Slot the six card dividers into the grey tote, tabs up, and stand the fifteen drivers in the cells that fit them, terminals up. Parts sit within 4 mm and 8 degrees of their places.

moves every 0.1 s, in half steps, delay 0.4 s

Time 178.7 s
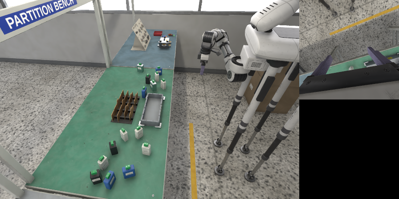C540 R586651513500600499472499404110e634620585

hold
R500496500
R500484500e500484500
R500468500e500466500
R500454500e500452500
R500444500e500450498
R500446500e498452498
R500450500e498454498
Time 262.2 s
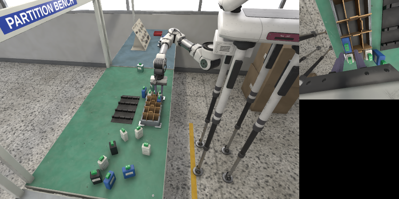C540 R508680493500600500401500511031e545609577

R480502615502460500500e569528529
R483508600502468500500e556520520
R485514582502476500500
R490520557502486500500
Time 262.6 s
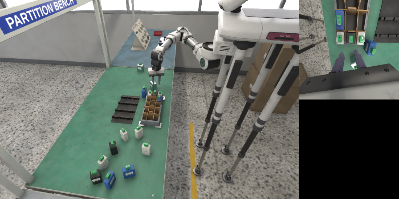C540 R503678517500600499401500484031e564614587

R494522535
R498516516500498500500
hold
hold
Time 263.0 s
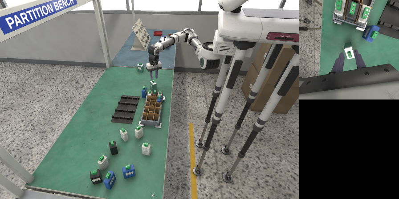C540 R500680536500600500407500464031e573617590

hold
hold
R498512502
R496524504
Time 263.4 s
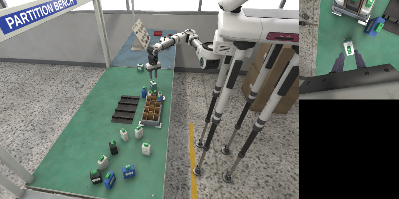C540 R500683539500600500407500462031e574618590

R496534504
R498536502
R500530500
R500522500500500500469
hold
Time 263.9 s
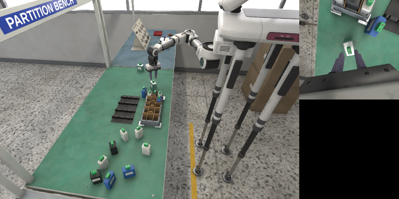C540 R499686540500600500407500462031e574620591

R500504500
hold
hold
hold
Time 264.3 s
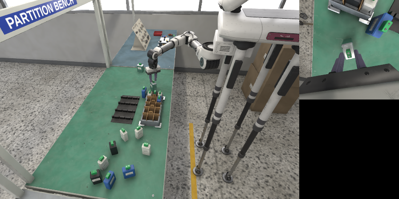C540 R499692540501600500407500462031e573623591

hold
hold
R500496500
R500478500
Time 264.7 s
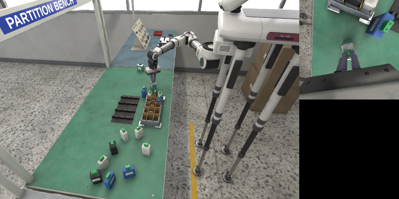C540 R499692540500600500407500462013e574623591

R500456500
R500430500
R500410498
R498394484500502500500
R500392462500508500500
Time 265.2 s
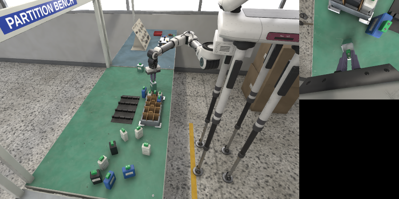C540 R499688540500600500407500462012e574621591

R500420424502520500500
R500454391500532500500
R501482373500542500500
R500494369500546500500
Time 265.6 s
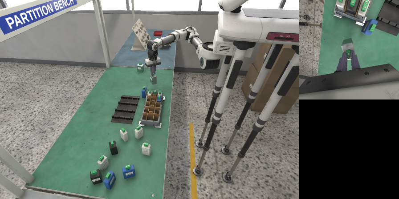C540 R499665535500600500406500466012e573610589

R500500369500546500500
R499502375498542500500e404500448
R501514395498534500500e415518455
R501528419498524500500e431520461
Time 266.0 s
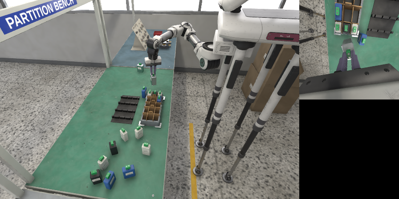C540 R499662513500600501400500490012e558601581

R501538454
R500536478
R499524494
hold
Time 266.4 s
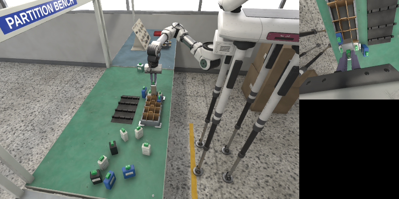C540 R499665491501600500401501515012e541601571

hold
hold
hold
R500510500500502502500
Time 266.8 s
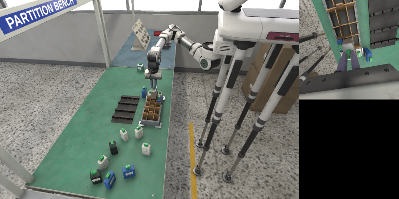C540 R499670488501600500401501516012e538603569

R502522498
R502530498
R502530500
R500530500
R500532500
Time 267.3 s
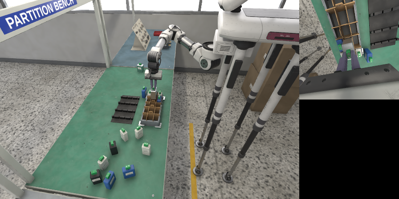C540 R499672488499600500401499517012e538604570

R500538500
R502546500
R500548498
R500542500
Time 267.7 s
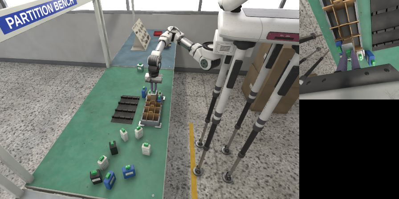C540 R499678488499600500401500517012e536607569

R500532500
R500522500498500500519
R500510500
R500502502500500500500
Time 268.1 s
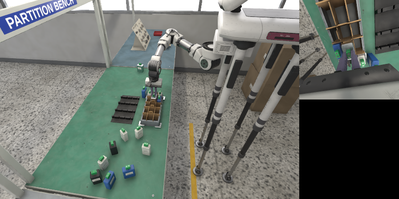C540 R499688488500600500401500517012e535611569

hold
hold
hold
R500496500
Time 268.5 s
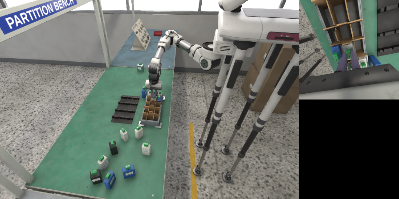C540 R499691488499600499401500517019e534613569

R500478500
R495456507
R481442528
R466444554500502500500
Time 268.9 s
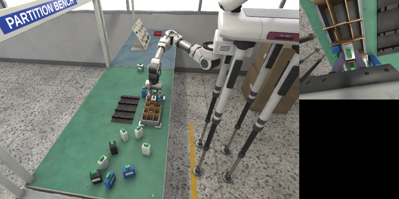C540 R499691488500600500401500517031e534613569

R447462584500506500500
R436484601500508500500
R438502599502506498500
R447512586502504500500
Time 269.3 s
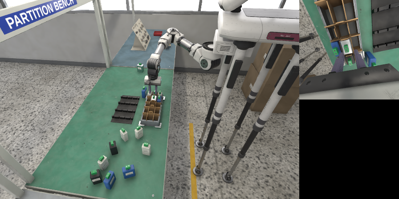C540 R496681493499600500401500517031e539608572

R462520558502504500500
R478524537
R490518515
hold
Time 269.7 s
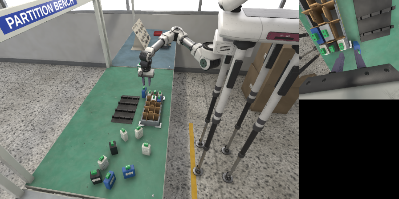C540 R484679512500600500402500521031e546610577

hold
hold
R500500500
R500502500
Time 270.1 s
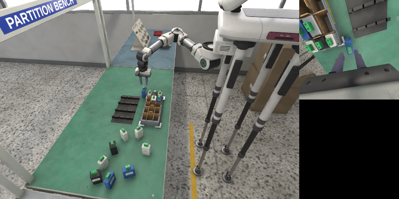C540 R481683517500600500403500523031e547612578

R498512502500502500500
R498524502500504500500
R498534502
R500536502
R500530500
R500522500500500500469
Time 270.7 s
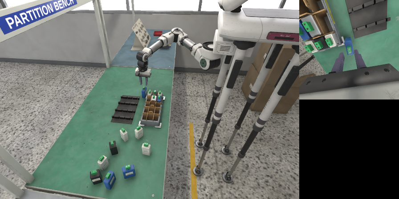C540 R481684517500600500403500523031e546613578

R500512500
hold
hold
hold
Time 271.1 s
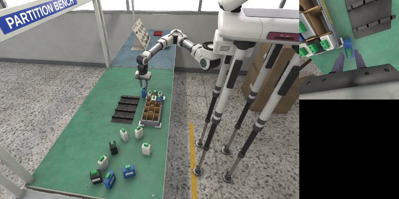C540 R481691518500600500403500524031e545616578

hold
R500496500
R500476500
R500450500
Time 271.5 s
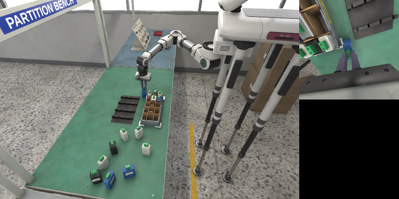C540 R481692518500600500403500524012e545616578

R500422500
R502402496
R506388477500498500500
R515392452500496500500
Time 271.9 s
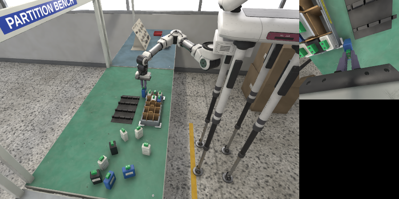C540 R481687518500600500403500524012e546614578

R527426415500494500500
R536466390500490500500
R537502391500490500500
R531522412498492500500
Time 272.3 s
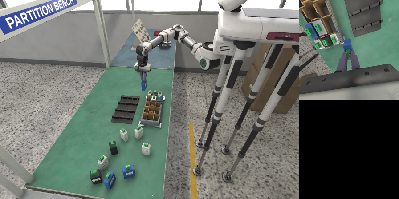C540 R482666513500600500403500523012e547603576

R518538446
R509540475
R501528494
hold
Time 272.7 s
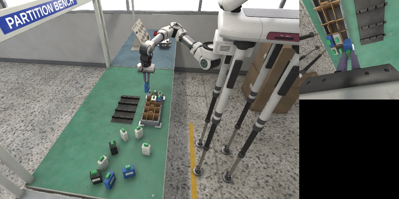C540 R489664493500600500401500517012e539600568

R500500500
hold
hold
R500512500
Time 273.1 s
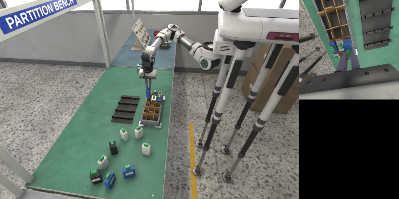C540 R490670489500600500401500517012e536602567

R502524498
R502530498
R500528500
R500530500
R500532500
